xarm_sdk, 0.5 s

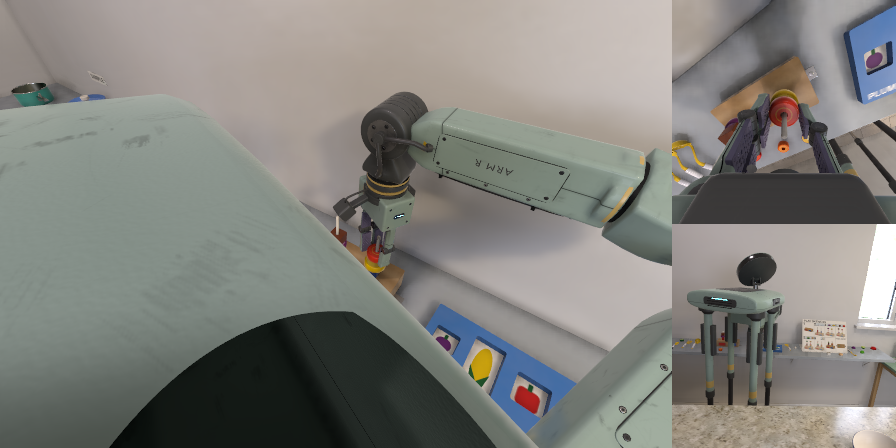R 471 328 121, 0 0 -100, -17 -99 0, 36. Base. Camera 202 68 550, 40 59 -70, 83 -56 0
arm.set_servo_cartesian([471.5, 327.5, 120.8, 179.7, -0.2, -9.9])
arm.set_gripper_position(252)
base.move(0.0, 0.0, 0.0)

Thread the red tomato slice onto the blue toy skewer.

arm.set_servo_cartesian([471.1, 327.1, 109.4, 179.9, -0.2, -9.9])
arm.set_gripper_position(367)
